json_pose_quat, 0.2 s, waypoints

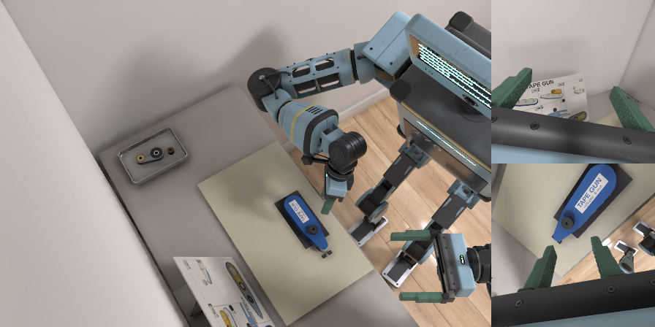R 390 -138 156, 29 8 -95, -73 -63 -27, 50. L 515 118 480, 72 -69 -7, -69 -71 -11, 110. Base. Camera 911 126 1444, -31 -34 -89, -73 69 -2
{"right": {"position": [0.390, -0.138, 0.156], "rotation": [0.099, -0.894, 0.421, -0.115], "gripper": 0.050}, "left": {"position": [0.515, 0.118, 0.480], "rotation": [0.221, 0.662, -0.309, 0.646], "gripper": 0.110}, "base": [0.000, 0.000, 0.000]}

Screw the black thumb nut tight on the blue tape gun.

{"right": {"position": [0.383, -0.141, 0.164], "rotation": [0.110, -0.914, 0.363, -0.143]}, "left": {"rotation": [0.221, 0.663, -0.309, 0.646]}}
